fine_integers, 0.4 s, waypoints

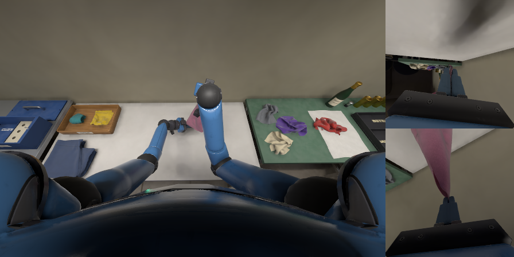R 551 -61 521, 79 -6 -61, 19 97 15, 2. L 598 4 129, 30 -82 -48, 95 27 14, 6. Base. Head 0 60. Camera 97 0 946, 50 0 -87, 0 -100 0
55101,-6134,52114,3013,22117,644,175,59797,357,12913,13539,16527,-6420,643,0,0,0,8,10480

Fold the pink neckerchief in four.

54431,-8584,51410,3682,22357,1671,0,59083,3801,13887,13955,16670,-5048,705,36,96,3,3,10480
